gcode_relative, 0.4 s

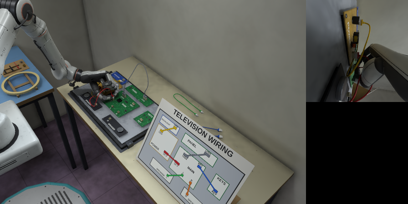R 607 83 50, 9 -85 -52, 99 0 17, 0, tips 22 54 154, 27 77 157, 9 64 89, -15 61 79, -31 59 72. Base. Camera 105 -854 967, 47 58 -67, 78 -63 0

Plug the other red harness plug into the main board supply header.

G91 G1 X-0.7 Y0.4 Z-4.0 A0.1 B-1.9 C0.0 S0.0
M100 (thumb) 1.3 6.5 -4.0
M100 (index) 1.1 -5.8 -4.6
M100 (middle) 0.0 -0.1 1.0
